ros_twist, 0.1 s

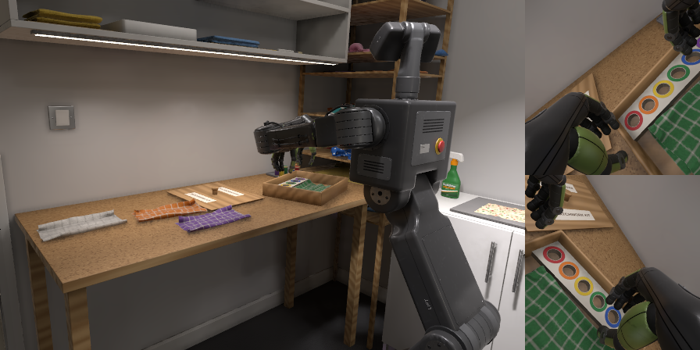R 620 -240 129, 0 1 -100, 84 55 1, 31, tips 15 24 125, 21 70 125, 4 70 125, -13 71 122, -27 72 109. L 561 -61 130, 0 0 -100, -100 -8 0, 31, tips 15 -24 124, 21 -70 125, 4 -70 125, -13 -70 121, -28 -72 109. Base. Camera -554 1035 453, 74 -64 -22, -65 -76 3

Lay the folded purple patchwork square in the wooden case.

right_twist: {linear: {x: 0.000, y: 0.000, z: 0.000}, angular: {x: 0.00, y: 0.00, z: 0.00}}
right_gripper: {position: 0.032}
right_thumb: {thumb_x: 0.000, thumb_y: 0.000, thumb_z: 0.000}
right_index: {index_x: 0.000, index_y: 0.000, index_z: 0.000}
right_middle: {middle_x: 0.000, middle_y: 0.000, middle_z: 0.000}
right_ring: {ring_x: 0.000, ring_y: 0.000, ring_z: 0.000}
right_little: {little_x: 0.000, little_y: 0.000, little_z: 0.000}
left_twist: {linear: {x: 0.000, y: 0.000, z: 0.000}, angular: {x: 0.00, y: 0.00, z: 0.00}}
left_gripper: {position: 0.031}
left_thumb: {thumb_x: 0.000, thumb_y: 0.000, thumb_z: 0.000}
left_index: {index_x: 0.000, index_y: 0.000, index_z: 0.000}
left_middle: {middle_x: 0.000, middle_y: 0.000, middle_z: 0.000}
left_ring: {ring_x: 0.000, ring_y: 0.000, ring_z: 0.000}
left_little: {little_x: 0.000, little_y: 0.000, little_z: 0.000}
cmd_vel: {linear: {x: -0.005, y: 0.238}, angular: {z: 0.00}}
